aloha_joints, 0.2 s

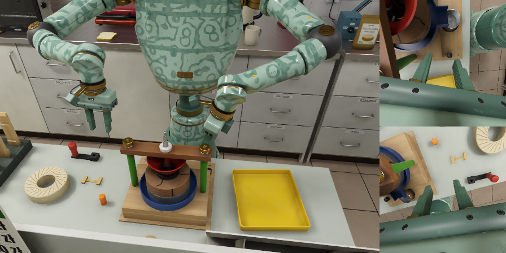R joints 62 46 -69 108 102 -113 99, 442 -220 241, 9 -1 -100, -9 -100 0, 41. L joints 78 37 -99 100 108 -72 -26, 414 102 191, -8 -30 -95, -96 29 -1, 41. Torso joints 465. Base. Camera 1104 135 790, -78 -10 -62, -12 99 0
[1.360, 0.640, -1.736, 1.741, 1.881, -1.252, -0.449, 0.37, 1.085, 0.800, -1.210, 1.891, 1.776, -1.967, 1.736, 0.37, 0.465, 0.000, 0.000, 0.000]

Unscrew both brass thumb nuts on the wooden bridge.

[1.419, 0.557, -1.707, 1.636, 2.055, -1.469, -0.799, 0.37, 1.237, 0.657, -1.293, 1.756, 1.913, -2.041, 2.181, 0.37, 0.465, 0.000, 0.000, 0.000]
